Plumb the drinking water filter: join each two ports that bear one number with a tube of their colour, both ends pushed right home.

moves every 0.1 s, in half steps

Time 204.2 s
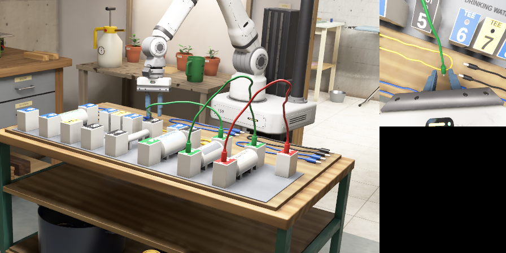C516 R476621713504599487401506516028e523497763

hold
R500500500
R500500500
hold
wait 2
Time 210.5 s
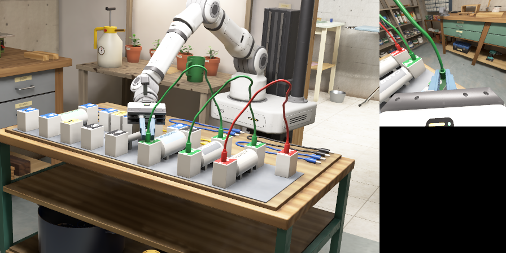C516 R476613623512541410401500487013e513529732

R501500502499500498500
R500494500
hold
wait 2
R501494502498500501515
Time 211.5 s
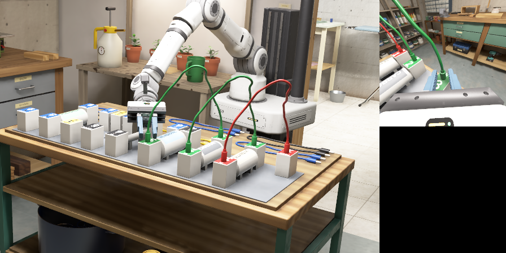C516 R476612623512541410401500487028e513528732

hold
hold
R500498506
R500494515
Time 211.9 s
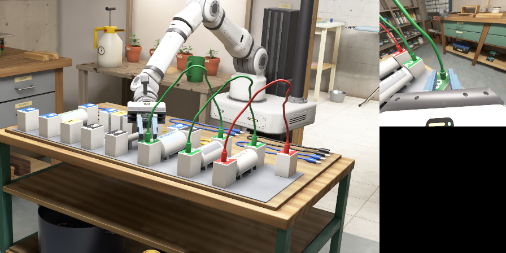C516 R476612624512541410401500487028e513527732

R497484534501500502500
R497474552502498508500
R502472564504492515500
R510474563506488523500
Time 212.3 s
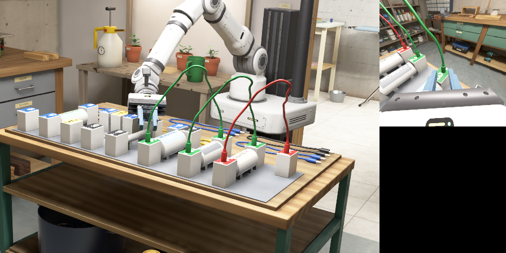C516 R476608634512543410401495485028e514520739

R522478558508484529500
R533480553508480531500
R541484547508478529500
R546486542508476529500
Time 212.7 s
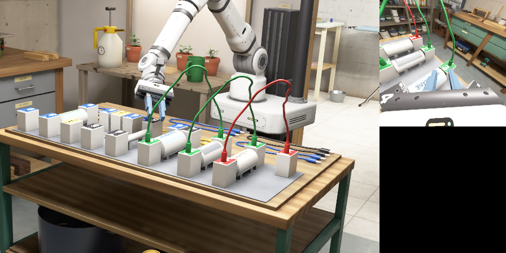C516 R482604645514550414408475471028e518510746

R550490534508476529500
R553492529505474528500
R556494525505472526500
R556494523505472526500
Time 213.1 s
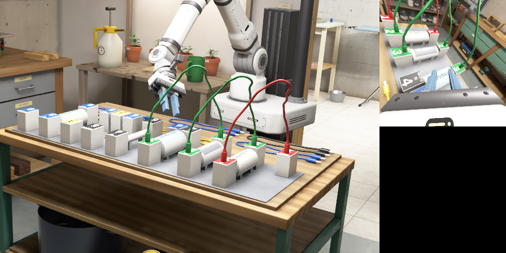C516 R491602651518555419420460455028e525503750

R557496520503472526500
R556498518503472526500
R556498516502472524500
R554498515502472524500
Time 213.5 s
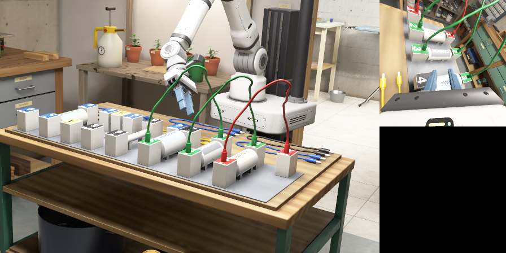C516 R505601656523562425442446438028e531499753

R555500512502470524500
R555500512500470523500
R554500511500470523500
R553500511500470523500
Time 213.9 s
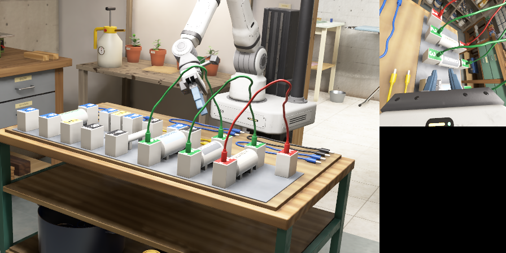C516 R516601659528566430467438428028e536496755

R552502509500470523500
R552502509497470521500
R552502509497468521500
R552502509497468521500
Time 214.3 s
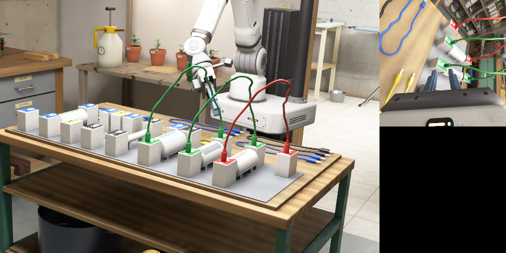C516 R528602661532570436495434425028e541494756

R551502505497468521500
R551504505497468521500
R549504506497468519500
R550502508497468519500
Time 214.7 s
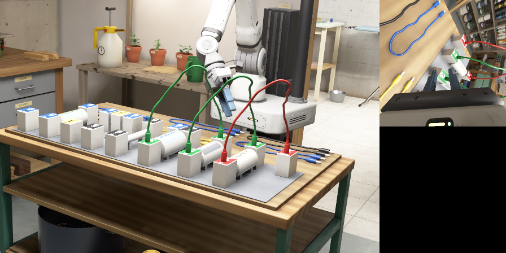C516 R538602662535574442523434429028e545492756

R549502506497468519500
R549504506494468518500
R549506504494468518500
R547504504494468518500
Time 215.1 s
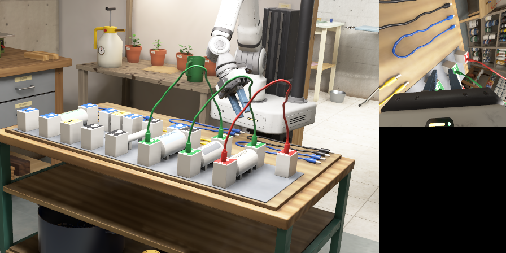C516 R549603664537577448548436440028e549492756

R549504504494468518500
R549506504494468518500
R547506504494466518500
R546504502492466517500
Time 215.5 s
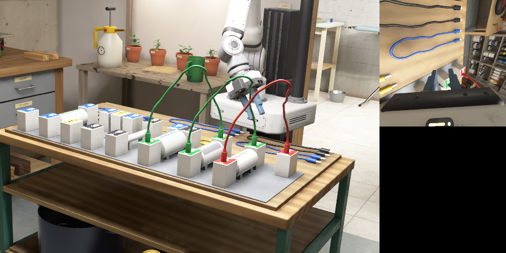C516 R559604665539580454569442457028e553491755

R546504502492466517500
R546506502494468516500
R546506502494468516500
R546508502492466517500
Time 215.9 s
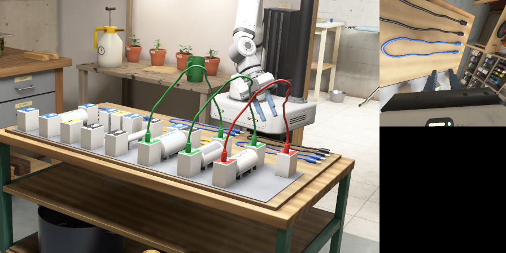C516 R567605665539582459582448476028e557491754

R546508502492466517500
R546508500491466515500
R544508501491466515500
R544508501491466515500
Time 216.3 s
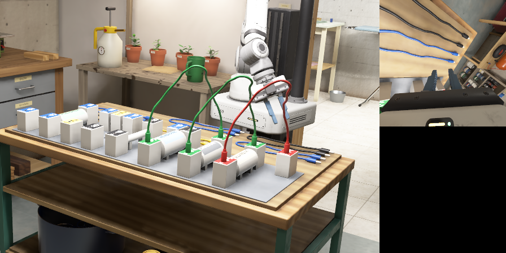C516 R578607665540584464591459505028e561492753

R544508501491466515500
R546508500491466515500
R546508500491466513500
R544510501491466513500
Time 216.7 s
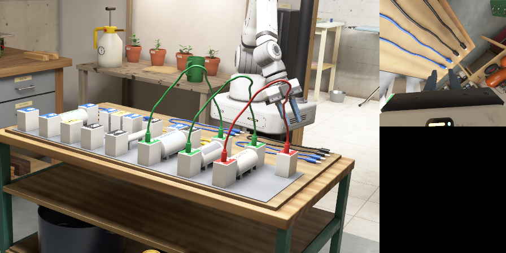C516 R588609666539586468590470530028e565493751

R544512501491466513500
R544512501491466515500
R543514499491466515500
R543514499491466513500
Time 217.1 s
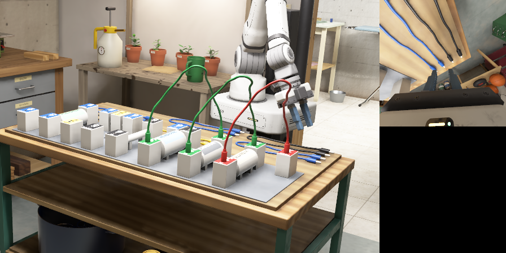C516 R597612666538588472582482554028e570495748

R543518499491466513500
R541520500491466513500
R537526501491466513500
R533530500493468512500
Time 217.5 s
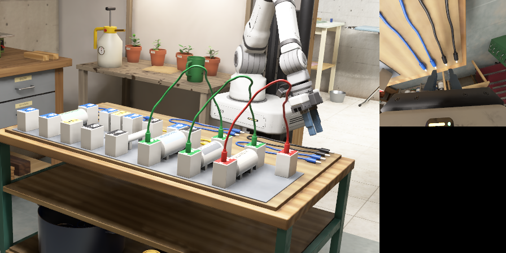C516 R606617666536590476567493574028e574497745

R525534500494474510500
R518534499496480507500
R510524499497488505500
R504514499
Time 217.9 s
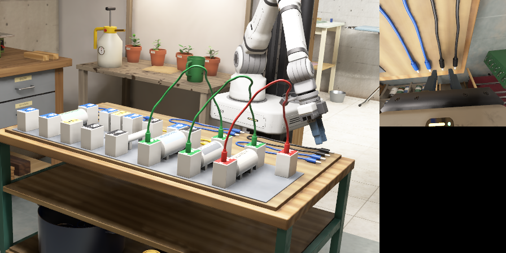C516 R610623666534592478555499584028e578501740

hold
hold
R501500502
hold
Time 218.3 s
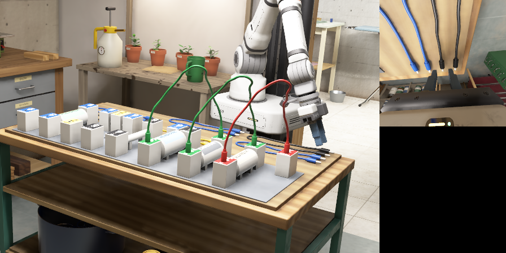C516 R610624666534592478555500584028e578501740

R500500500
R499506498
R499516498
R499532498
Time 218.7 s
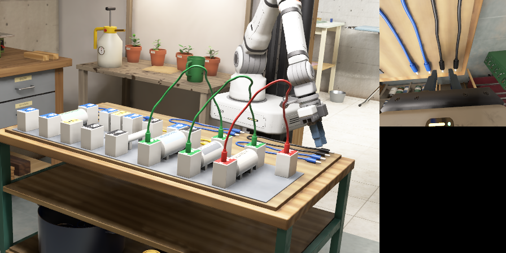C516 R610626665534592478555500584028e578502739

R499542498
R500534500
R500518500499500498500
R501506502
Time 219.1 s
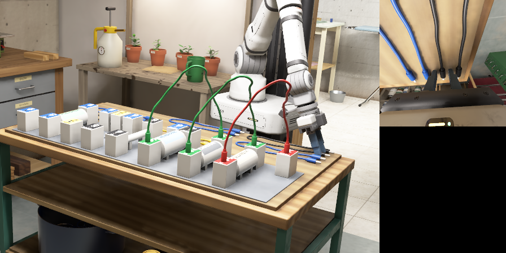C516 R610632665534591478555499584028e579505735

R498502501
hold
R500500500500500500472
hold
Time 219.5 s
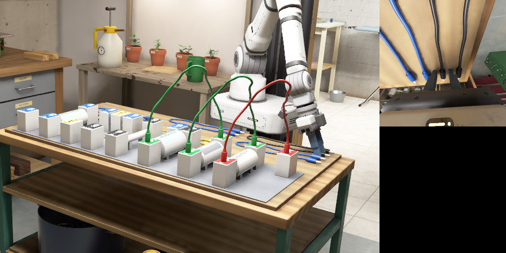C516 R610633665535591478555499584027e579506735

hold
hold
hold
hold
R500498500
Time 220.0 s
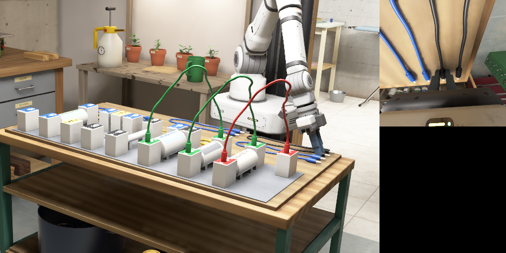C516 R610633665535591478554499584013e579506735

R500494500
R498484501500498500500
R496462507499494504500
R490442515500490506500
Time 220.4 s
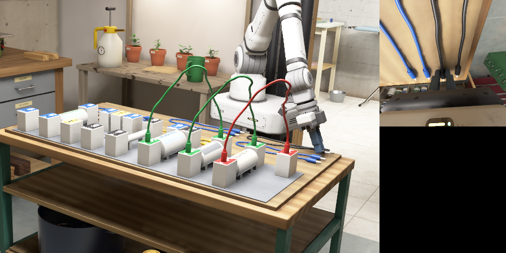C516 R610629666534592479553500585013e578503737

R476434533499482513500
R459434550499476521500
R444442564501474527500
R433452569503476528500
